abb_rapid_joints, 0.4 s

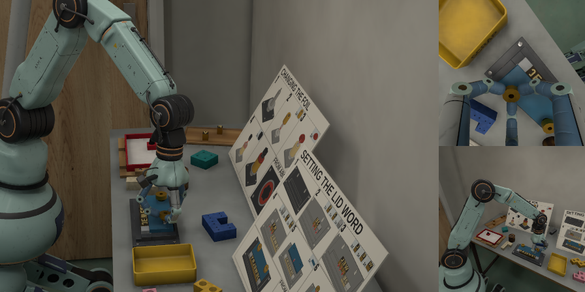R joints 47 17 103 1 51 -154, 296 -364 48, -9 -10 -99, -29 95 -7, 23, tips 0 -20 132, 16 10 132, -16 9 132. Torso joints 136. Base. Camera 182 -1805 901, 15 89 -42, 99 -16 1
MoveAbsJ [46.8,17.4,102.8,1.2,51.2,-153.5], vmax, fine, tool0;
g_MoveTo 22.6;
Set_thumb [0.0,-20.2,131.7];
Set_index [16.0,9.9,131.6];
Set_middle [-16.4,9.2,131.8];
Set_torso [135.5];
Set_base [0.0,0.0,0.0];

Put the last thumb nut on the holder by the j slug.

MoveAbsJ [50.0,18.2,102.5,9.6,51.9,-161.9], vmax, fine, tool0;
g_MoveTo 7.5;
Set_thumb [0.0,-15.5,129.5];
Set_index [9.8,6.0,127.8];
Set_middle [-10.2,6.9,128.6];
Set_base [0.1,0.0,0.0];
